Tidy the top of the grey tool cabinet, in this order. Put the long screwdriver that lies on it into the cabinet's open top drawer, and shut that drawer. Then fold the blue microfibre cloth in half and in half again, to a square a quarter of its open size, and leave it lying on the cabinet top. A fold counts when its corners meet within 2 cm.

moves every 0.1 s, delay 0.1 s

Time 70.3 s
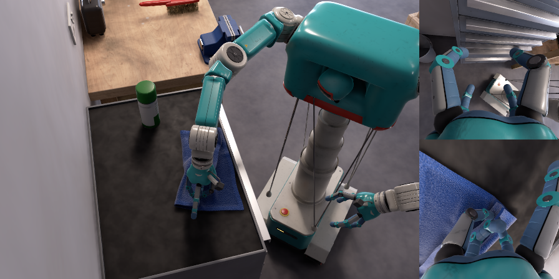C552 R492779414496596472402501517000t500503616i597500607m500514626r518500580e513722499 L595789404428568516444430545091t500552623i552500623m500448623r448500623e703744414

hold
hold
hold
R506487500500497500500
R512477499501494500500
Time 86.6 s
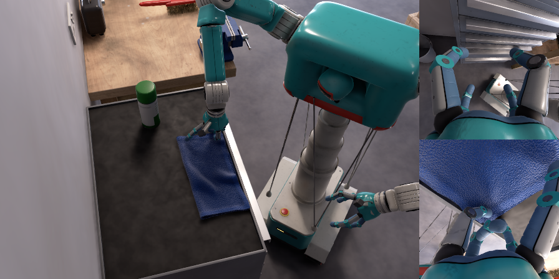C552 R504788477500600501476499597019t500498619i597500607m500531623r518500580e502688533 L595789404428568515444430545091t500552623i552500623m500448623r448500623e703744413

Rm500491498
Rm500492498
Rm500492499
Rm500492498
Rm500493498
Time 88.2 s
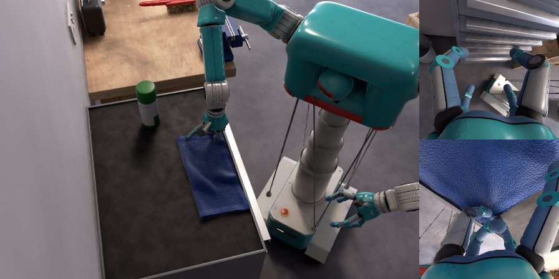C552 R504788477500600501476499597015t500497619i597500607m500526623r518500580e502688533 L595789404428568515444430545091t500552623i552500623m500448623r448500623e703744413

Rm500508500
Rm500509500
Rm500509500
Rm500509500
Rm500509499
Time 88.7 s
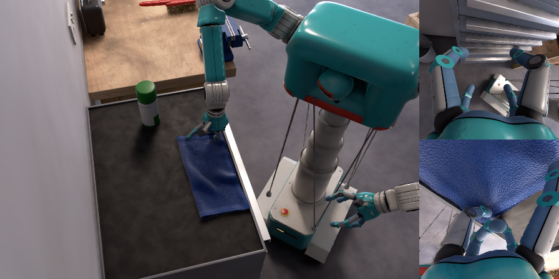C552 R504788477500600501476499597027t500498619i597500607m500538624r518500580e502688533 L595789404428568515444430545091t500552623i552500623m500448623r448500623e703744413

Rm500508499
R500497500
R500493500m500503500
R501492498
R503495494
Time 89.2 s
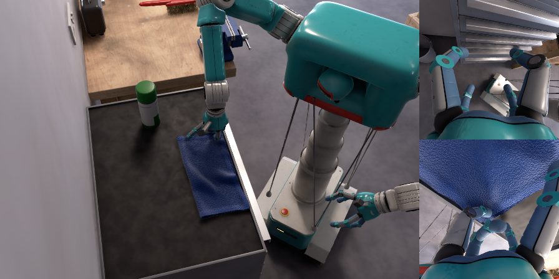C552 R503787477500600501476499597037t500498619i597500607m500548623r518500580e503688533 L595789404428568515444430545091t500552623i552500623m500448623r448500623e703744413

R503500494
R501503497e503500493
R500504500
R500502501
R500501501
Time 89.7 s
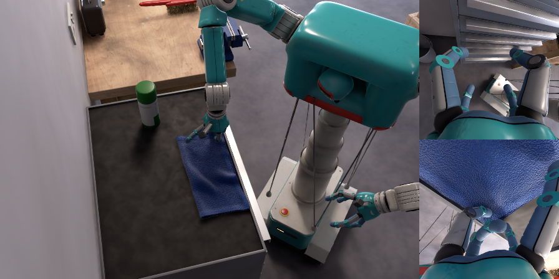C552 R504787475500600501476499597037t500497619i597500607m500548623r518500580e504688531 L595789404428568515444430545091t500552623i552500623m500448623r448500623e703744414

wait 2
R501499501
hold
Rm500490500
Rm500495502
Rm500489499
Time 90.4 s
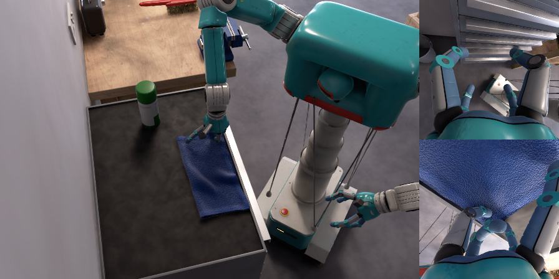C552 R504788475500600501476499597036t500498619i597500607m500547623r518500580e504688531 L595789404428568515444430545091t500552623i552500623m500448623r448500623e703744414

Rm500490499
Rm500489498
Rm500491499
Rm500492499
Rm500492499
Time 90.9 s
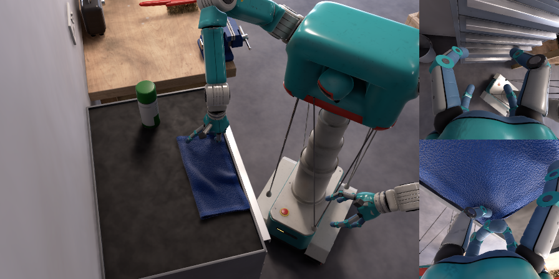C552 R504788475500600501476499597021t500498619i597500607m500532622r518500580e504688531 L595789404428568515444430545091t500552623i552500623m500448623r448500623e702744414

Rm500493499
Rm500493499
Rm500493499
Rm500493499
Rm500493499
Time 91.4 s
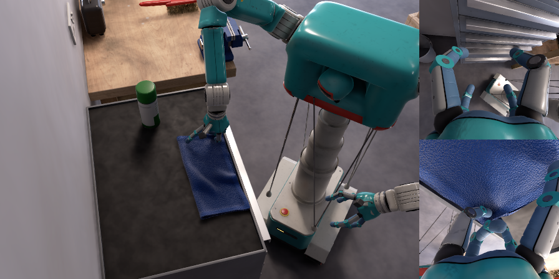C552 R504788475500600501476499597012t500498619i597500607m500523621r518500580e504688531 L595789404428568515444430545091t500552623i552500623m500448623r448500623e703744414

Rm500493499
Rm500493498
Rm500492498
Rm500492498
hold
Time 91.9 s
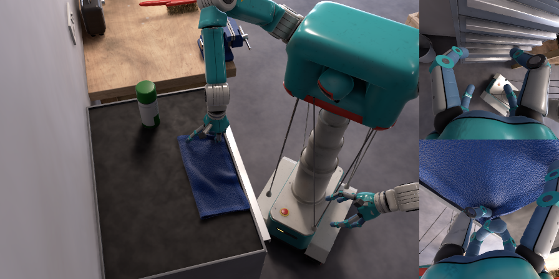C552 R504788475500600501476499597005t500497619i597500607m500516620r518500580e504688531 L595789404428568515444430545091t500552623i552500623m500448623r448500623e703744414

Rm500492497
Rm500491496
R498497497
R494490488m500491496
R491485482499501501500m500491496
R491484481
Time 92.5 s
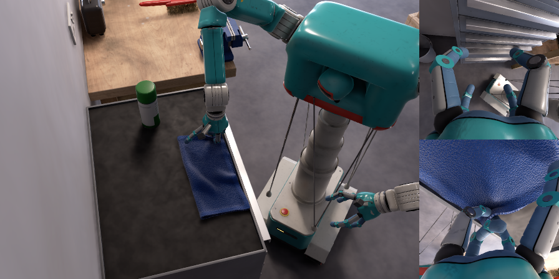C552 R503786473500600501476499597004t500496620i597500607m500513621r518500580e504688530 L595789404428568515444430545091t500552623i552500623m500448623r448500623e703744414

R493487486499500500500m500491495
R497493494m500490495
R500497499499500500500
hold
hold
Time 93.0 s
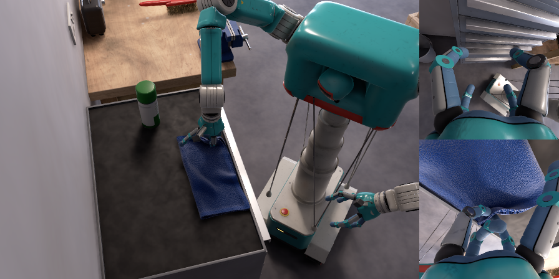C552 R500781466500600500477500597004t500495620i597500607m500512621r518500580e504689528 L595789404428568515444430545091t500552623i552500623m500448623r448500623e703744414

R496494491499500501500m500490495
R493489479
R492486471498500501500e501511485
R492484467497501502500e502512484
R495482466497501502500m500490494
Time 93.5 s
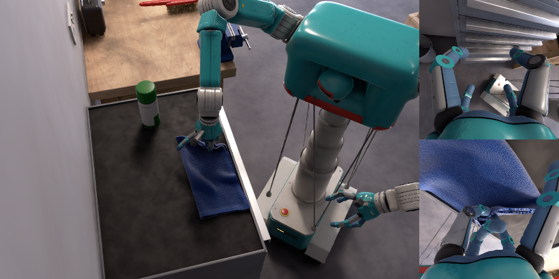C552 R497778458499600498477502597003t500494620i597500607m500511621r518500580e505692524 L595789404428568515444430545091t500552623i552500623m500448623r448500623e703744414

R500482465497500502500
R506484464496500501500
R510486465496501501500
R514490466496501501500
R519494467496501501500
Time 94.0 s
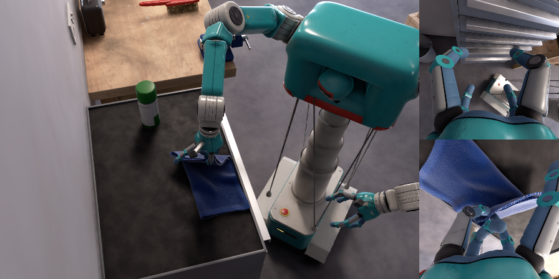C552 R498770438496600492478507597003t500494621i597500607m500511621r518500580e510697512 L595789404428568515444430545091t500552623i552500623m500448623r448500623e703744413

R524501470
R525508472498500500500e521514476
R525514475498500500500
R525516479
R520515484499500500500
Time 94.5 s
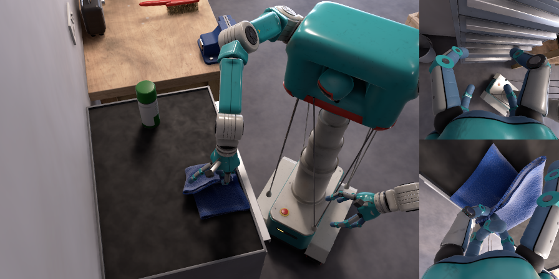C552 R510772421495599487478511597003t500494621i597500607m500511621r518500580e521705499 L595789404428568515444430545091t500552623i552500623m500448623r448500623e703744413

R514512489
R507505495
hold
R501498501
hold
hold
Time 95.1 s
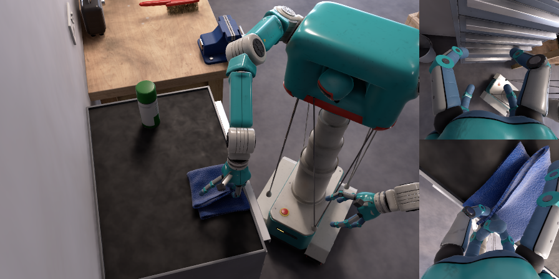C552 R516778416495599487478512597003t500494621i597500607m500511621r518500580e525710494 L595789404428568515444430545091t500552623i552500623m500448623r448500623e703744413

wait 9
R501499500
R504501495
R508503490500500499500
R509505489
R507508492
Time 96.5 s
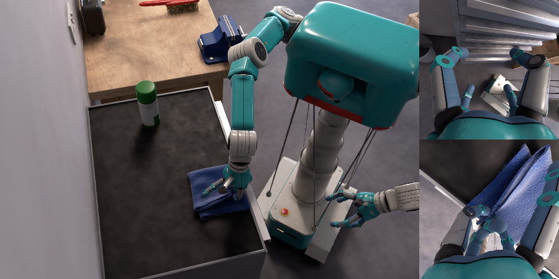C552 R518779413496599487478512597003t500494621i597500607m500511621r518500580e527713492 L595789404428568515444430545091t500552623i552500623m500448623r448500623e703744413

R505509495
R504508497
R503504498
hold
hold
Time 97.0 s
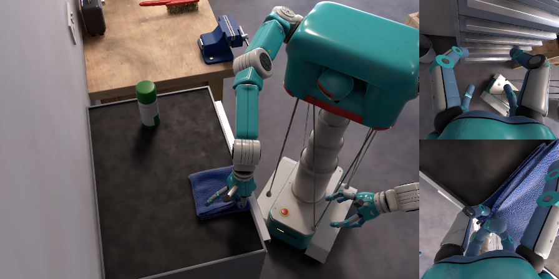C552 R520783410496599487478512597003t500494621i597500607m500511621r518500580e531720489 L595789404428568515444430545091t500552623i552500623m500448623r448500623e703744413

hold
R500498501
hold
R499498501
hold
R500498501
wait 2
Rt500491501m500495500
hold
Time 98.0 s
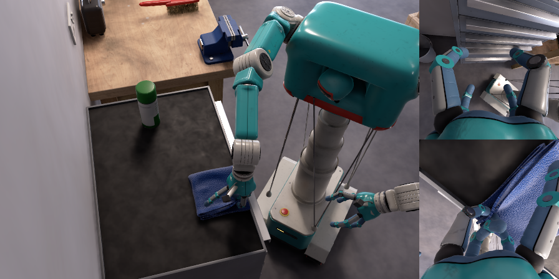C552 R520783410496599487478512597003t500494621i597500607m500511621r518500580e531720489 L595789404428568515444430545091t500552623i552500623m500448623r448500623e703744413

Rt500491501m500495500
Rt500491500m500495499
Rt500491500m500495499
Rt500491500
Rt500491499
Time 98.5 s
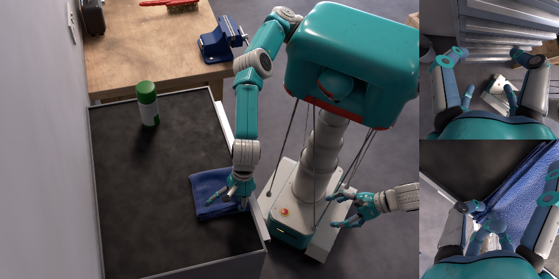C552 R520783410496599487478512597011t500480622i597500607m500505620r518500580e531719489 L595789404428568515444430545091t500552623i552500623m500448623r448500623e703744413

Rt500491499
Rt500491499
Rt500490499
Rt500493500
Rt500495500
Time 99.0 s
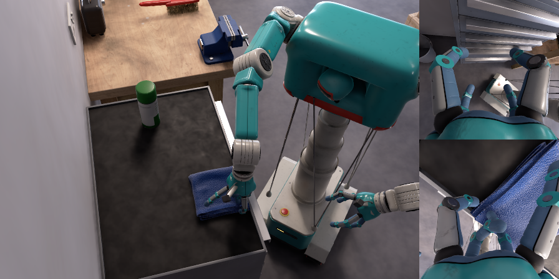C552 R520783410496599487478512597022t500467621i597500607m500503620r518500580e531720489 L595789404428568515444430545091t500552623i552500623m500448623r448500623e703744413

R502498501t500496501
R507494500t500496502
R512490499t500495502
R512496499
R508504500
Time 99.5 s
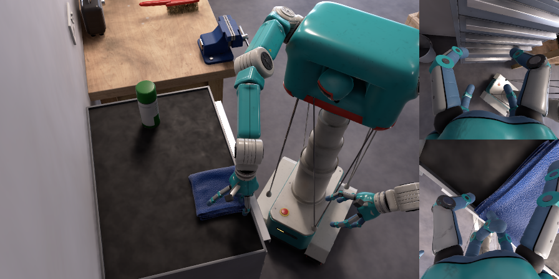C552 R523781410496599487478512597030t500459623i597500607m500503620r518500580e532718488 L595789404428568515444430545091t500552623i552500623m500448623r448500623e703744413

R503506500
hold
R501498501
hold
hold
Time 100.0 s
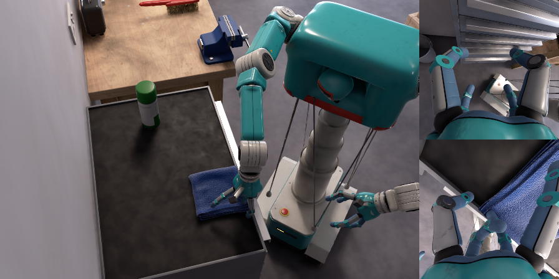C552 R525783409496599487478512597032t500458623i597500607m500502620r518500580e532719488 L595789404428568515444430545091t500552623i552500623m500448623r448500623e703744413

hold
R500500500
R500502501
R501504501
R500504501
R501504501
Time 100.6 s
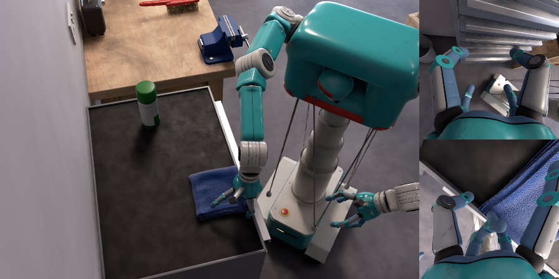C552 R525785409496599487478512597031t500458623i597500607m500502620r518500580e532720488 L595789404428568515444430545091t500552623i552500623m500448623r448500623e703744413

R501504501
R500504501
R500498501
hold
R501497500
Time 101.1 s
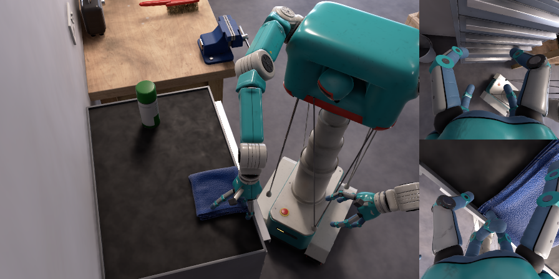C552 R525786410496599487478512597030t500458623i597500607m500501619r518500580e532720488 L595789404428568515444430545091t500552623i552500623m500448623r448500623e703744413

hold
R501499501
hold
R500499500
R498499499
R496499499
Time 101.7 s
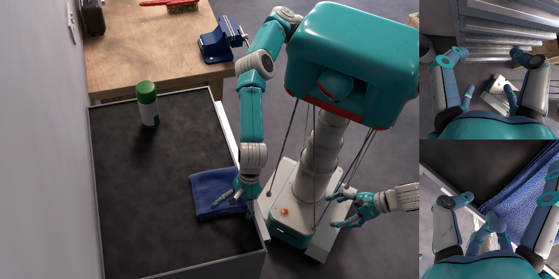C552 R525786409496599487478512597030t500458623i597500607m500501619r518500580e532720488 L595789404428568515444430545091t500552623i552500623m500448623r448500623e703744413

R495499498
R495500498
hold
hold
hold
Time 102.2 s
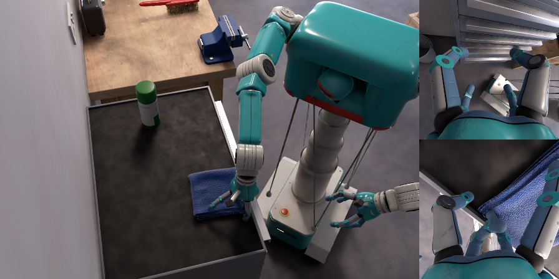C552 R523786408496599487478512597030t500458623i597500607m500501619r518500580e534724487 L595789404428568515444430545091t500552623i552500623m500448623r448500623e703744413

R500497500
R500489500
R500480502
R499473506
R499473511
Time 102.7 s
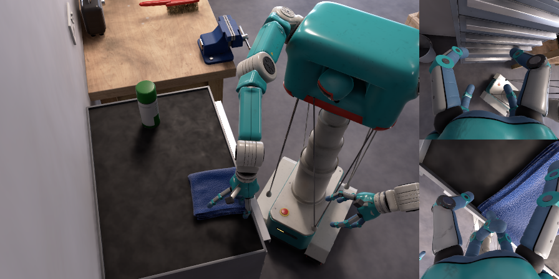C552 R522781408496599487478512597031t500458623i597500607m500502620r518500580e533722487 L595789404428568516444430545091t500552623i552500623m500448623r448500623e703744413

R498478513
R498484512
R499491508
hold
hold
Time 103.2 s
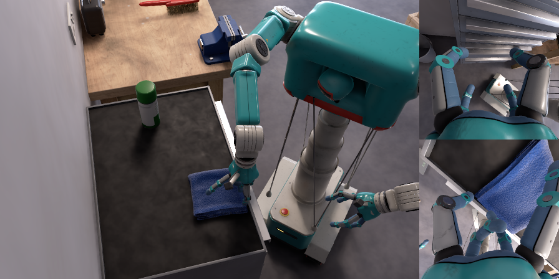C552 R521772414496599487478512597031t500458623i597500607m500502620r518500580e528710493 L595789404428568515444430545091t500552623i552500623m500448623r448500623e703744413

hold
hold
R497494510501499500500i477500514m500514504r491500517
R494490521502498500500t500492500i453500516m500546504r455500541e487479515
R491486532502496500500t500491500i457500514m500548503r438500541e480471524
R489483538503495499500r443500528e479470529
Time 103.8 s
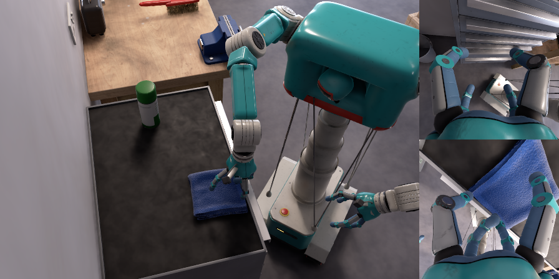C552 R519770419496599488476510597056t500454623i570500621m500523625r502500606e525706496 L595789404428568516444430545091t500552623i552500623m500448623r448500623e703744414

R488482541504494499500r458500509e479473532
R488482543504494499500
R487482543504494499500
R487481543504495500500
R489483540504495500500
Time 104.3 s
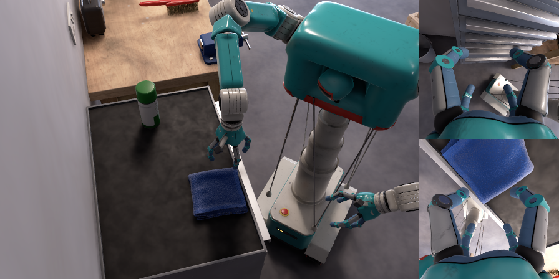C552 R512761442499600495466505594089t500449623i552500623m500551623r449500623e513692514 L595789404428568516444430545091t500552623i552500623m500448623r448500623e703744413

R490485536504495499500
R492488526503496499500
R495491517502498500500
R498495509
hold
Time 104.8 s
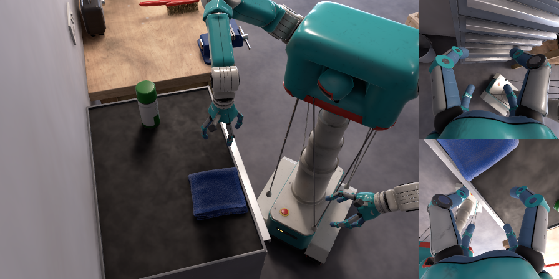C552 R508755457499600499460500592089t500449623i552500623m500552623r449500623e507686528 L595789404428568516444430545091t500552623i552500623m500448623r448500623e703744413

hold
hold
hold
R501499501
hold
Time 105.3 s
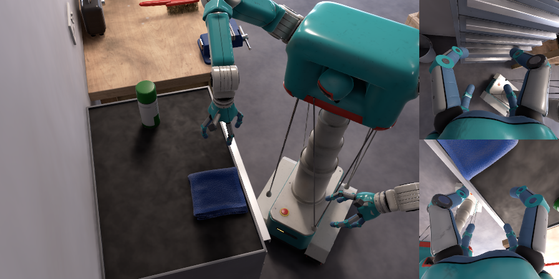C552 R508755457499600500460500592089t500449623i552500623m500552623r449500623e507686528 L595789404428568515444430545091t500552623i552500623m500448623r448500623e703744413

R501499501
hold
hold
hold
hold
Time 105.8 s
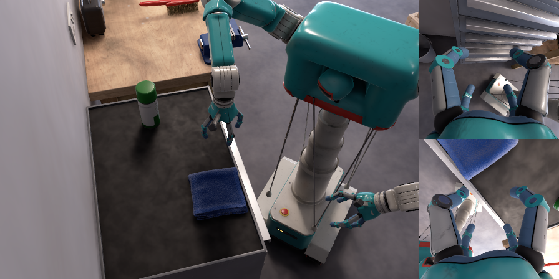C552 R508755457499600500460500592089t500449623i552500623m500552623r449500623e507686528 L595789404428568515444430545091t500552623i552500623m500448623r448500623e703744413

done
